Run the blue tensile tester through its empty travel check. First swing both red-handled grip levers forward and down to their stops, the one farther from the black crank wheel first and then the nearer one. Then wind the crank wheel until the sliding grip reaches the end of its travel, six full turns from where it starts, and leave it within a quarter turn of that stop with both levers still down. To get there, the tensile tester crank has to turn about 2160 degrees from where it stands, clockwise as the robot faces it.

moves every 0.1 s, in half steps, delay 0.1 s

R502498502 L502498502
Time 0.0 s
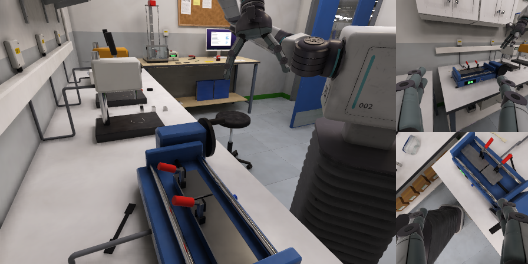C527 R539529396507590457404518522126t500425646i512574647m488574647e550502510 L639535315400507500500504600126t500575645i512426647m488426647e745597360

L502496502
L504490502e510488499
L504484502e516478497
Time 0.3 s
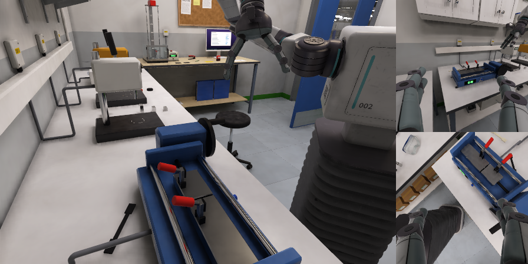C527 R539529396507590457404518522126t500425646i512574647m488574647e550502510 L639535315400507500500504600126t500575645i512426647m488426647e745597360

R504498500e498484504 L504480502e518470499
Re498480504 L502478502e516470501
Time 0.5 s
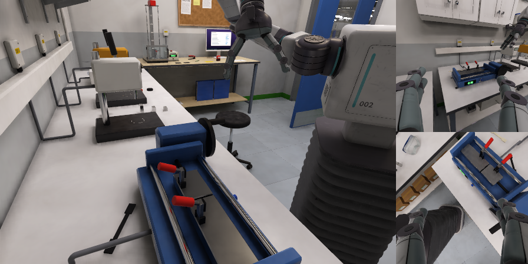C527 R539529396507590457404518522126t500425646i512574647m488574647e550501511 L639533315400507500500504600126t500575645i512426647m488426647e747595360

Re498474506 L502472502e514464501
R502500502e500470506 L502466502e514458501
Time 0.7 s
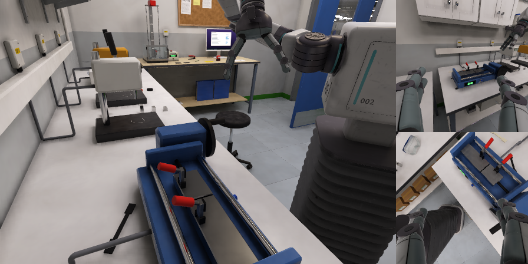C527 R539529396507590457404518522126t500425646i512574647m488574647e550499511 L639530316400507500500504600126t500575645i512426647m488426647e748592360

Re498466508 L504464502e514454503
Re498464508 L504460500e512452503
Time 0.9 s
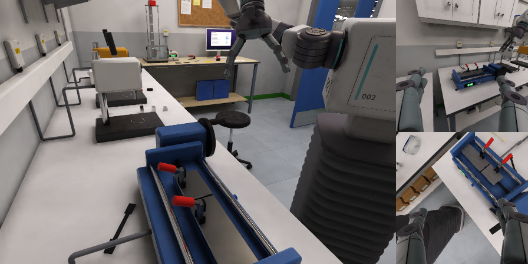C527 R539529396507590457404518522126t500425646i512574647m488574647e550496512 L639527316400507500500504600126t500575645i512426647m488426647e749588359

Re498460506 L502458500e510450503
Re498458506 L502456502e510450503
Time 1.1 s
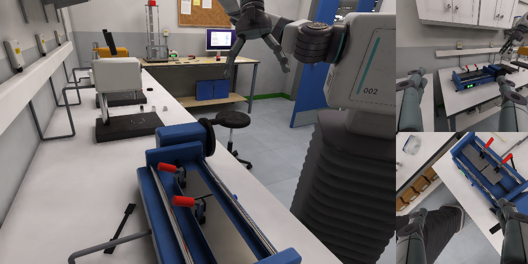C527 R539529396507590457404518522126t500425646i512574647m488574647e550493513 L639523315400507500500504600126t500575645i512426647m488426647e751583360

Re498456506 L502454502e510448503
Re498456506 L502452500e510446503
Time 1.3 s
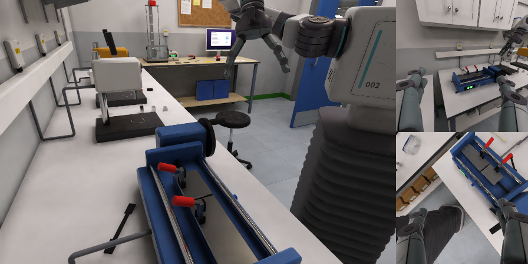C527 R539529396507590457404518522126t500425646i512574647m488574647e550489513 L639518316400507500500504600126t500575645i512426647m488426647e752578360

Re496456504 L502452500e510446503
Re496454504 L502454500e508448502
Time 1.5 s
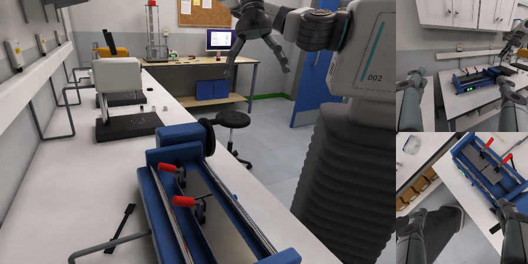C527 R539529396507590457404518522126t500425646i512574647m488574647e549484514 L639514316400507500500504600126t500575645i512426647m488426647e753572360

Re496452502 L502454500e508446502
Re494452502 L502456500e508448504
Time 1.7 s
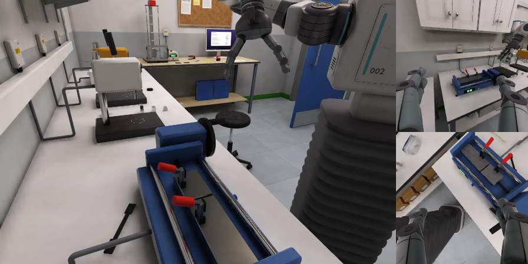C527 R539529396507590457404518522126t500425646i512574647m488574647e549480514 L639509316400507500500504600126t500575645i512426647m488426647e753567360

Re494454500 L502458500e508450506
Re494458500 L502460500e508454504
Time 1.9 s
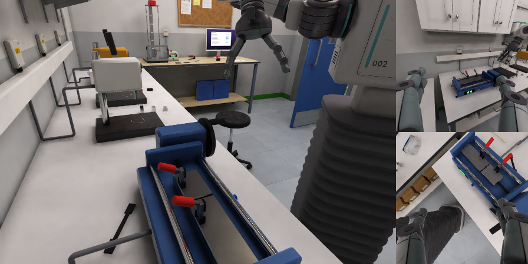C527 R539529396507590457404518522126t500425646i512574647m488574647e548475514 L639505316400507500500504600126t500575645i512426647m488426647e754561360

R502496502e494462500 L502464500e508458502
Re496468500 L502468502e508462500
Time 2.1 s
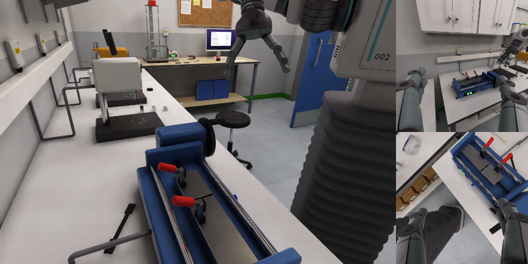C527 R539529396507590457404518522126t500425646i512574647m488574647e547470514 L639501315400507500500504600126t500575645i512426647m488426647e755556360

Re496474498 L502474502e506468500
R502496500e496478498 L502476500e506474498
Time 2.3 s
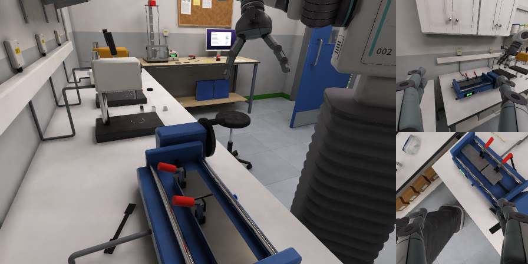C527 R539529397507590457404518522126t500425646i512574647m488574647e547467514 L639498316400507500500504600126t500575645i512426647m488426647e755552360

Re496484498 L502482500e506480498
L502486500e506484498
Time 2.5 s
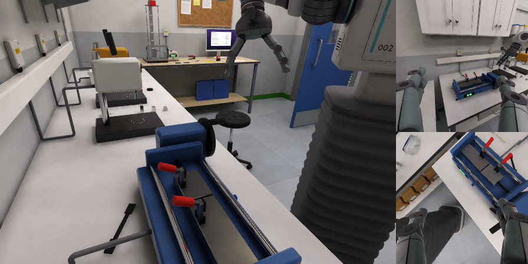C527 R539529397507590457404518522126t500425646i512574647m488574647e546464514 L639496315400507500500504600126t500575645i512426647m488426647e756549360

Le504490498
hold
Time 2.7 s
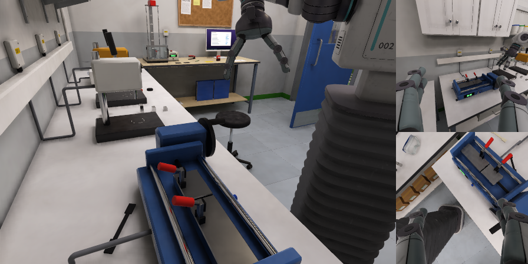C527 R539529396507590457404518522126t500425646i512574647m488574647e546463514 L639495315400507500500504600126t500575645i512426647m488426647e757547360

hold
hold
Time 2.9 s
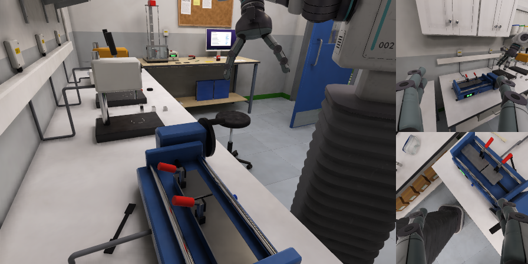C527 R539529396507590457404518522126t500425646i512574647m488574647e546463514 L639495315400507500500504600126t500575645i512426647m488426647e757547360

hold
Rt500500498i500498499m500498499
Rt500505502i500488503m500494501
Rt500510503i500477506m500493501
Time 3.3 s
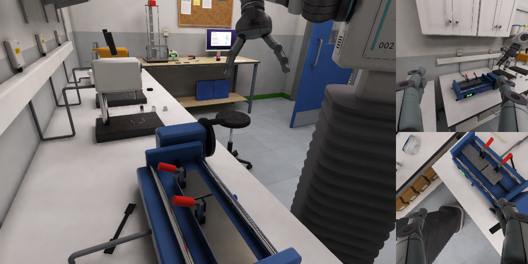C527 R539529396507590457404518522126t500426645i512572647m488572647e546463514 L639495315400507500500504600126t500575645i512426647m488426647e757547360

Rt500512503i500477504m500492501
Rt500508502i500476503m500492501
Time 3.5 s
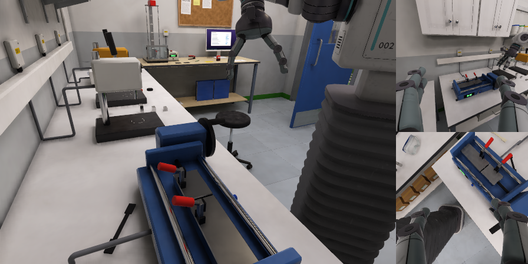C527 R539529396507590457404518522114t500432647i512558651m488567647e546463514 L639495315400507500500504600126t500575645i512426647m488426647e757547360

Rt500507501i500476501m500493500
Rt500507501i500477499m500493500
